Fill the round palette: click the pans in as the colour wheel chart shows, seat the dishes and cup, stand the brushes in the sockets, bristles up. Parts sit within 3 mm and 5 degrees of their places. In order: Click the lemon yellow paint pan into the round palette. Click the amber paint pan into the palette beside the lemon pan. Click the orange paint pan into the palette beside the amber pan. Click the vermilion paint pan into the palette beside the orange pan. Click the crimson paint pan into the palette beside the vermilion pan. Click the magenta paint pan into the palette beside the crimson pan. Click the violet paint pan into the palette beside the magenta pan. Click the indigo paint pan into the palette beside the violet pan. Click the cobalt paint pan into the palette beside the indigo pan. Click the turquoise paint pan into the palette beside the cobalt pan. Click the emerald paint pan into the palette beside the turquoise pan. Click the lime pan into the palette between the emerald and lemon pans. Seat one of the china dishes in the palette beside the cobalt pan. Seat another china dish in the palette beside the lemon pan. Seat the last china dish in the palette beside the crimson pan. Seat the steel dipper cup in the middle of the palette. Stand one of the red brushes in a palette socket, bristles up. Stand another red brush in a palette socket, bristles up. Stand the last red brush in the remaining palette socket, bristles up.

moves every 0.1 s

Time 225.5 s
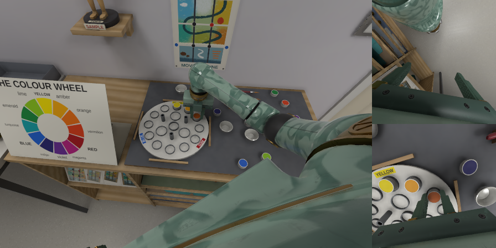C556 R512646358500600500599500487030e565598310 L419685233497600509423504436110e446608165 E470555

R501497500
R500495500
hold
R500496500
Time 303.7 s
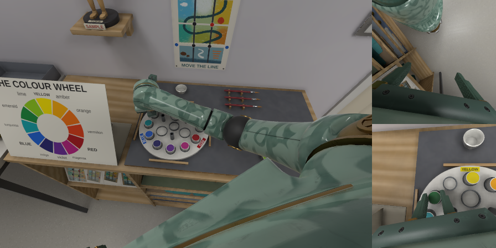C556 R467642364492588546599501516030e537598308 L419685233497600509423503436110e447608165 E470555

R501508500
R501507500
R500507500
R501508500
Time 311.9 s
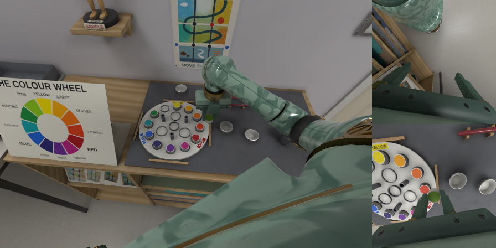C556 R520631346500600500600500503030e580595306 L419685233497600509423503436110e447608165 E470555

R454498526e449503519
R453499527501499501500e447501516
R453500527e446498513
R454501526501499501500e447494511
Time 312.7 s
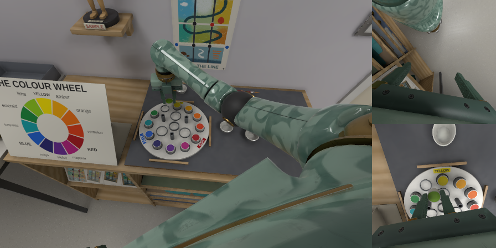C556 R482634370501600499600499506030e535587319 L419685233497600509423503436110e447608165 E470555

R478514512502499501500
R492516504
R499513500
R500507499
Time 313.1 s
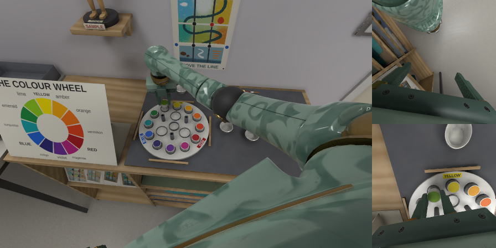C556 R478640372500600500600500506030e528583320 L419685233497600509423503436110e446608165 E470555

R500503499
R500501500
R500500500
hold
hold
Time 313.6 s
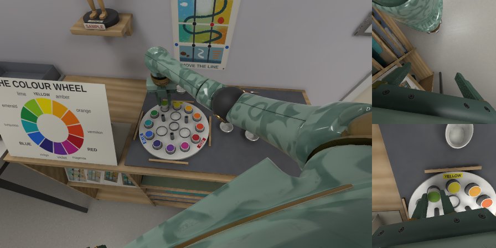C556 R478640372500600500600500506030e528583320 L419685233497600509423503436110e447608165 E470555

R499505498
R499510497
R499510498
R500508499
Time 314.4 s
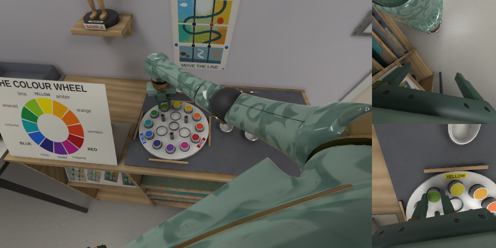C555 R477645372500600501600500507030e527583320 L419685234497600509423504436110e446608166 E470555

hold
hold
R501504500
R501498500
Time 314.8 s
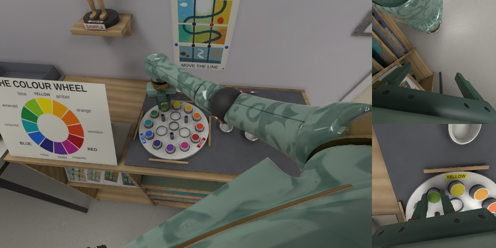C556 R477645372500600501600500507030e527583319 L419685233497600509423504436110e446608165 E470555

R500497500
hold
R500496500
hold
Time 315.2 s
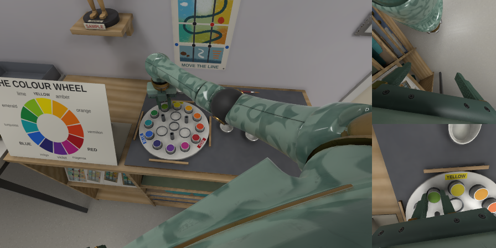C556 R478645371500600500600500506030e528584319 L419685233497600509423503436110e447608165 E470555

R500497500
hold
R500497500500500500512
hold
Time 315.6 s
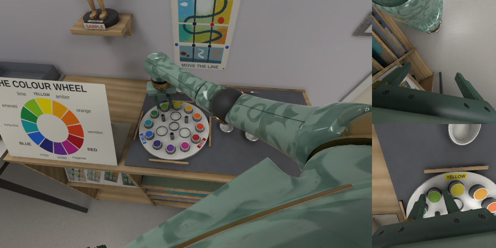C556 R478644371500600501600500507042e528584319 L419685233497600509423504436110e447608165 E470555

hold
hold
hold
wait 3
R503488499500499500500
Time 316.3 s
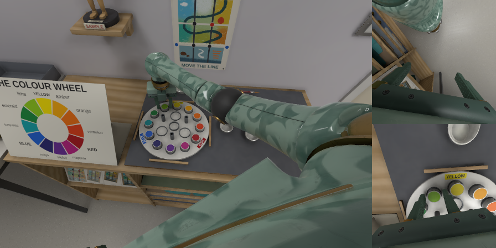C556 R478644371500600500600500507042e528584319 L419685233497600509423504436110e447608165 E470555

R508478497501498500500
R524478491502495501500
R540482485503492501500
R549487482503491500500
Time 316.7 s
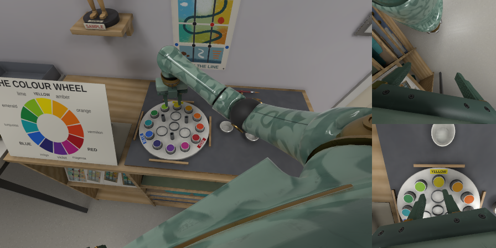C556 R490635366499600505599501516042e541591317 L419685233497600509423504436110e447608165 E470555

R550491481503491500528
R549495481503491500500
R549497481502491500500
R550498480502491501500
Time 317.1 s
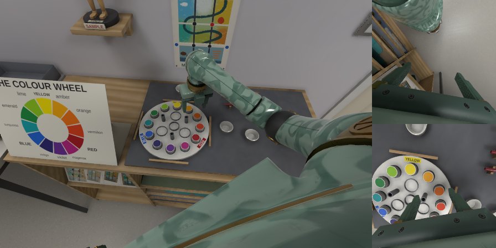C556 R512633358497599510596500529070e566596311 L419685233497600509423504436110e447608165 E470555

R550499480502491501500e554500477
R550500480503491501500e552497473
R549501480503491501500e551493470
R546505481502492501500e545491468
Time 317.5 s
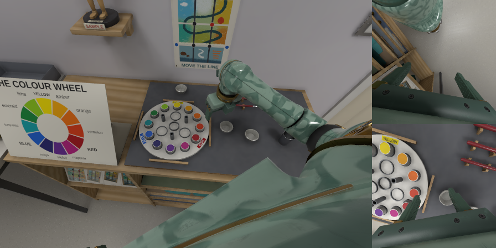C556 R533633349493599514591501542070e589595299 L419685233497600509423504436110e447608165 E470555

R540510484502493501500e536493468
R524514491501495500500e519499477
R509517497e502505488
R501513500500500499500
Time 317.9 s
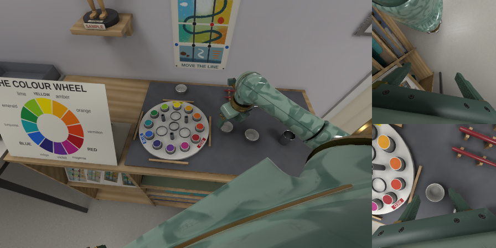C556 R542639346491599515588501547070e599594289 L419685233497600509423504436110e447608165 E470555

R500508499
hold
R500500500
hold
hold
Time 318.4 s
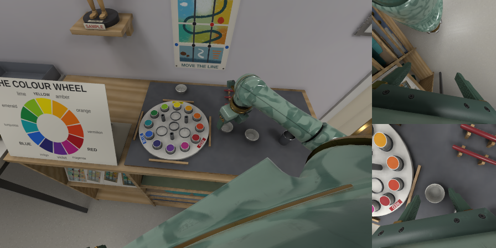C556 R542641346492599515588500547070e598595288 L419685233497600509423504436110e447608165 E470555

hold
R500506501
R500512502
R500513501
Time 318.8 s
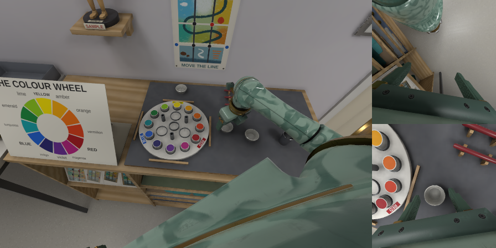C556 R541644347492599515588500547070e597596287 L419685233497600509423504436110e447608165 E470555

R500511500
R500508500
R500504500
R500502500
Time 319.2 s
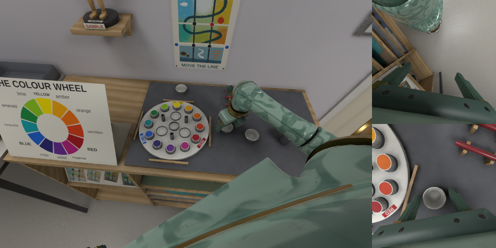C556 R542647347492599515588500547070e596597286 L419685233497600509423504436110e447608165 E470555

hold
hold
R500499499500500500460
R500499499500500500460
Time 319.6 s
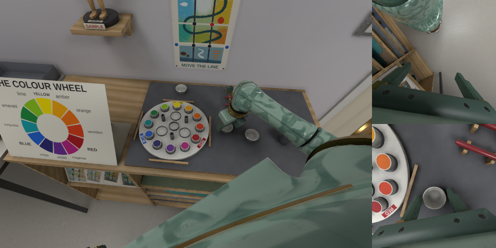C556 R541647347492599515588500547052e596597286 L419685233497600509423503436110e447608165 E470555

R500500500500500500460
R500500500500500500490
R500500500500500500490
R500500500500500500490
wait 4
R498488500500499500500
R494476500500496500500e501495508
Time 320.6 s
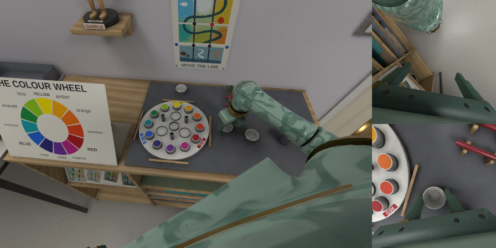C556 R541645347492599515588500548052e597597287 L419685233497600509423503436110e447608165 E470555

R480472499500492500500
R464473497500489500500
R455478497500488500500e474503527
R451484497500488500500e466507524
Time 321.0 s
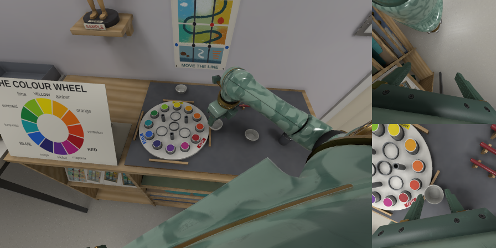C556 R527634346490599514580500560045e590596296 L419685233497600509423503436110e447608165 E470555

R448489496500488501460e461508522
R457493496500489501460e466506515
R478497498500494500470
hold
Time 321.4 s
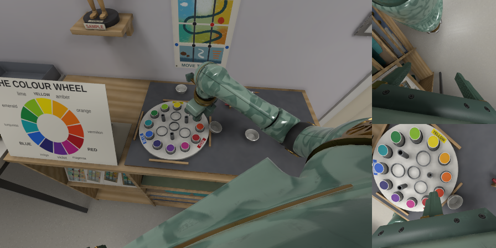C556 R510631345488599512570499571000e577599303 L419685233497600509423504436110e447608165 E470555

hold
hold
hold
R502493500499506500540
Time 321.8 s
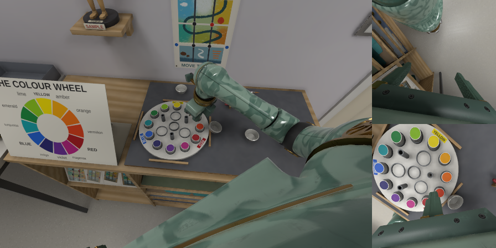C556 R510631345488599512570500571000e577599303 L419685233497600509423504436110e447608165 E470555

R505488500498514499540
R509491500497525498540
R512497500495534497531e504492508
R514500500494538498500e504492508
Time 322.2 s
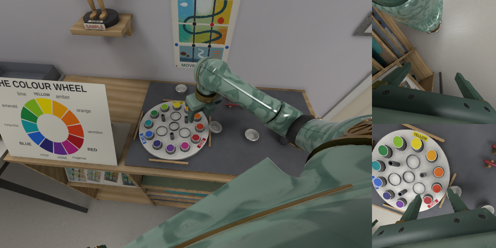C556 R514628345495599511591500542070e578595307 L419685233497600509423504436110e447608165 E470555

R514501500494539498500e507490508
R513501499495538499500e508489507
R512501499495538500500e510490505
R512501499494539501500e511491504
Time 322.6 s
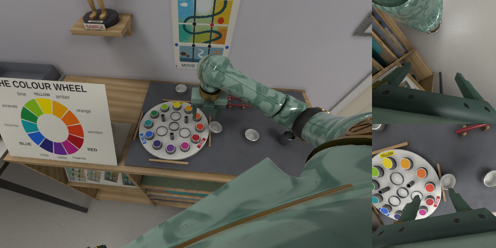C556 R520628344500600504599501483070e582591310 L419685233497600509423503436110e447608165 E470555

R512501499494539502500e512492501
R512502499494538502500e513493498
R511503500495538503500e514494496
R510503500496538504500e515496494
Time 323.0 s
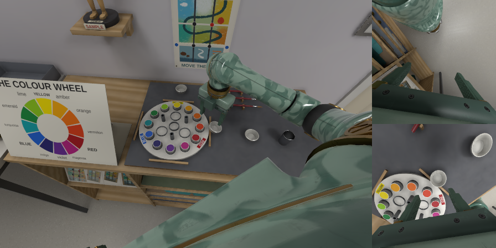C556 R525629344496600497572500430070e588588309 L419685233497600509423504436110e447608165 E470555

R510503500496538504500e515497491
R510504501497538504500e515498489
R509506501498538505500e515500486
R507508501499537505500e513504484
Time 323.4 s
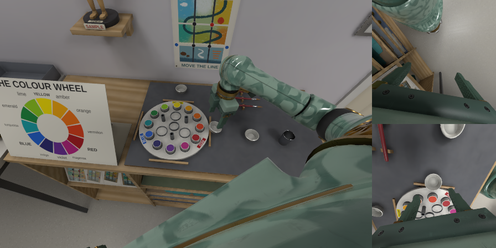C556 R529631345487599497520500402070e595587304 L419685233497600509423504436110e447608165 E470555

R505511502500532504500e508507484
R502515501500519503500
R501517500500506501500
R500513500
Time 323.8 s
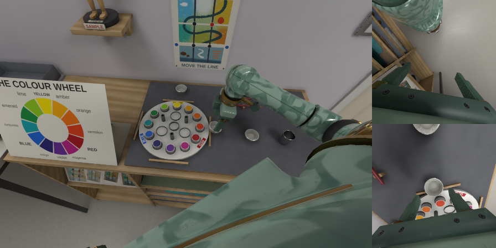C556 R530638345482598502489500401070e596590299 L419685233497600509423504436110e447608165 E470555

R500507499
R500502499
R500500500
hold
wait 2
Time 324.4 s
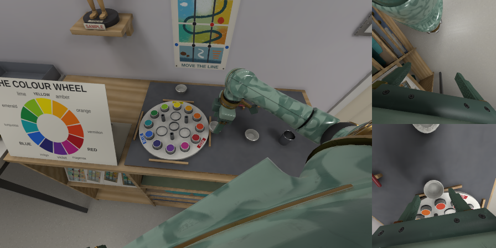C556 R530640345482598502489500401070e596591298 L419685233497600509423503436110e447608165 E470555

R501502500
R502505500
R501508499
R500510499
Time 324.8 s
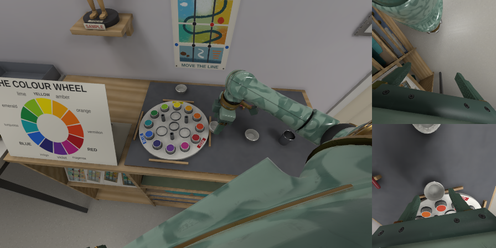C556 R531642345482598502489500401070e596592297 L419685233497600509423503436110e447608165 E470555

R500510499
R500508500
R500506500
R500504500
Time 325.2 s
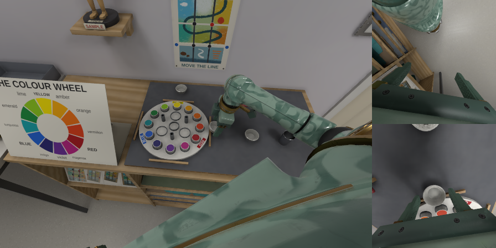C556 R531646345483598502489500401070e595593296 L419685233497600509423503436110e447608165 E470555

R500503500
hold
hold
R500500500
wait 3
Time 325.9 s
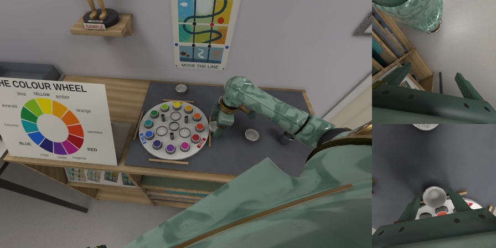C556 R531647345483598502489500401070e594594296 L419685233497600509423503436110e447608165 E470555

R500500500500500500460
R500500500500500500460
R500499500500500500460
R500499500500500500490
R500499499500500500490
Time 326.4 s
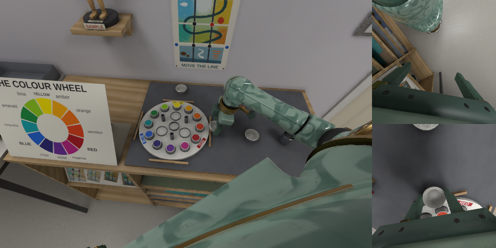C556 R531647345483598502489500401052e594594296 L419685233497600509423503436110e447608165 E470555

R500500499500500500490
R500500500
hold
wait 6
R501499499
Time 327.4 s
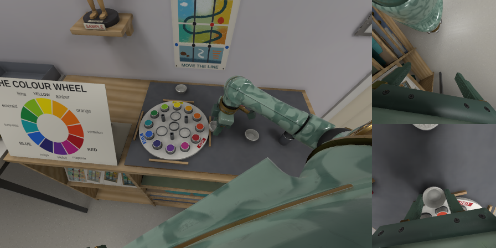C556 R531647345483598502489500401052e594594296 L419685233497600509423503436110e447608165 E470555

hold
hold
R500500500
R500498500
R498487500500499499500e499497505
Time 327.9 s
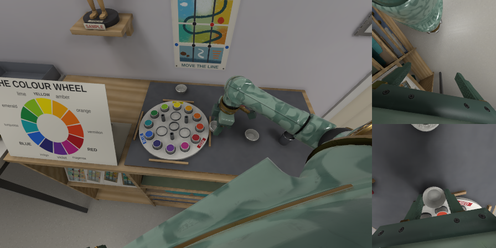C556 R531646345483598502489500401052e595594296 L419685233497600509423503436110e447608165 E470555

R494476500500496498500e498493512
R480471499499492496500e487493523
R465472498499489494500e472496532
R456478498500488493500e460500532
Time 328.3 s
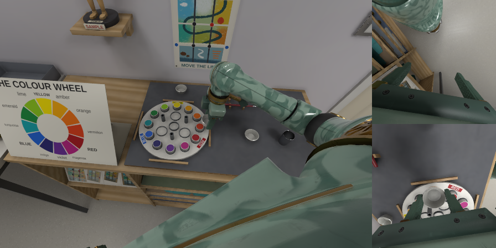C556 R520634344490599500503500400052e588591305 L419685233497600509423503436110e446608165 E470555

R451485498500488494500e453501528
R449490497501488494500e448501524
R449494497501488494500e446500519
R448498497502488494500e444500513
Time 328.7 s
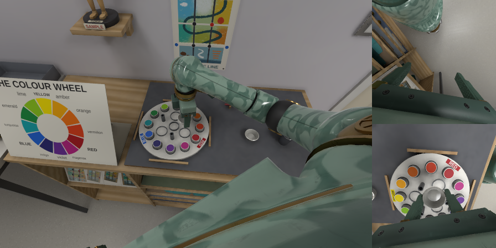C556 R497630343500600499521499402052e565592316 L419685233497600509423503436110e447608165 E470555

R449502497502488494500e444500506
R453509496502488495500
R459515496502489496500
R475518497502493498500
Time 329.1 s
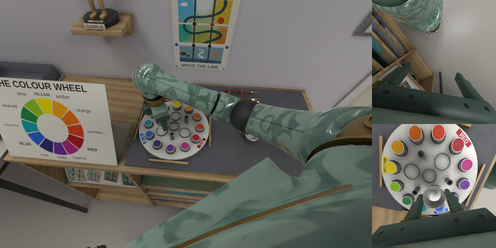C556 R478635342509600502537499407052e542591317 L419685233497600509423503436110e447608165 E470555

R493518499
R501514499
R502509499
hold
